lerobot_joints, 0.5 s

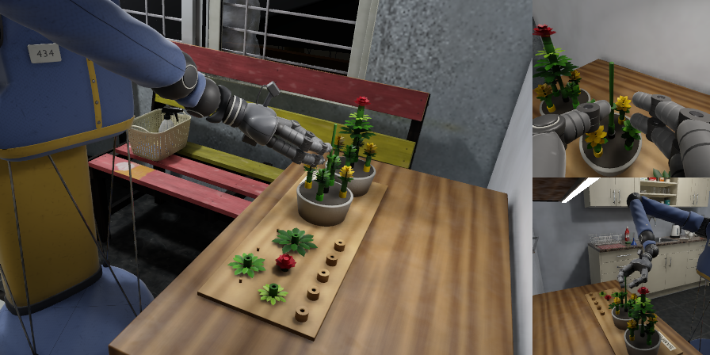R joints 114 18 -124 123 -4 -44 -147, 741 231 185, 63 68 -38, 74 -68 0, 26, tips 0 -25 177, 15 23 178, -15 23 178. Torso joints 589. Base. Camera 1231 -528 571, -56 69 -46, 75 66 8
{"j1.pos": 114.1, "j2.pos": 18.0, "j3.pos": -124.3, "j4.pos": 122.8, "j5.pos": -4.4, "j6.pos": -43.6, "j7.pos": -147.4, "grip.pos": 17, "thumb_x.pos": 0.0, "thumb_y.pos": -25.1, "thumb_z.pos": 176.6, "index_x.pos": 15.2, "index_y.pos": 23.3, "index_z.pos": 178.1, "middle_x.pos": -15.2, "middle_y.pos": 23.1, "middle_z.pos": 178.3, "t1.pos": 588.5, "forward.pos": 0.0, "left.pos": 0.0, "turn_left.pos": 0.0}

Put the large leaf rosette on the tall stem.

{"j1.pos": 124.1, "j2.pos": 14.7, "j3.pos": -122.7, "j4.pos": 117.2, "j5.pos": -27.5, "j6.pos": -18.1, "j7.pos": -127.8, "grip.pos": 17, "thumb_x.pos": 0.0, "thumb_y.pos": -25.2, "thumb_z.pos": 176.5, "index_x.pos": 15.2, "index_y.pos": 24.0, "index_z.pos": 178.1, "middle_x.pos": -15.2, "middle_y.pos": 23.2, "middle_z.pos": 178.2, "t1.pos": 588.6, "forward.pos": -0.1, "left.pos": 0.0, "turn_left.pos": 0.0}
